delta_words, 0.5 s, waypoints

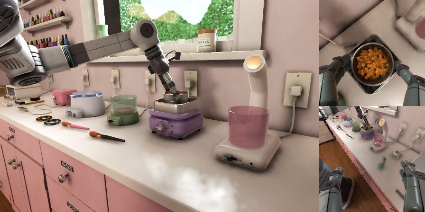R 249 -28 88, -16 56 81, 97 -4 23, 126, tips 0 -75 146, 12 74 147, -12 74 147. L 50 131 741, 43 90 4, 10 0 -100, 100, tips 0 59 145, 12 -58 147, -12 -58 147. Camera 272, -1 23 97, 100 3 0

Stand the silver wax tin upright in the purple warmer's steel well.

R right 0 L left 15 up 81 near 2 tipaway 0 open 1t500500500i500499500m500499500
